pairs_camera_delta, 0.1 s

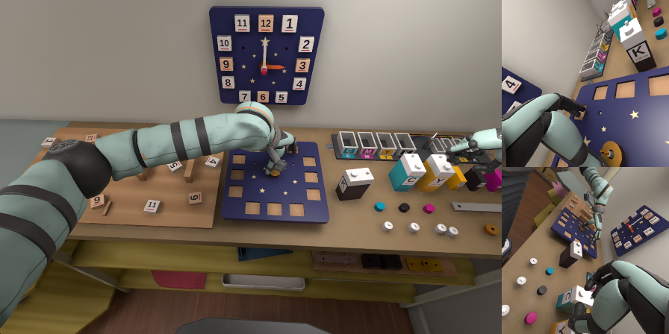R 433 0 485, 1 61 80, -89 -35 28, 13, tips 14 22 91, 15 57 91, 5 37 62. L 78 -17 614, 2 60 80, -68 59 -43, 81, tips 13 13 102, 18 -89 104, 3 -90 105. Base. Head 3 44. Camera 541, -1 -61 -79

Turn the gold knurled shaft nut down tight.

R: position x=+0 y=+0 z=+0 grip=+1 thumb thumb_x=+0 thumb_y=+0 thumb_z=+0 index index_x=+0 index_y=+0 index_z=+0 middle middle_x=+0 middle_y=+0 middle_z=+0 | L: position x=+8 y=-11 z=+8 rotation rx=+0.2 ry=+0.0 rz=-0.1 thumb thumb_x=+0 thumb_y=-2 thumb_z=+1 index index_x=+0 index_y=+0 index_z=+0 middle middle_x=+0 middle_y=+0 middle_z=+0 | base forward=+0 left=+0 turn_left=+0.0 | head pan=+0.1 tilt=+0.0
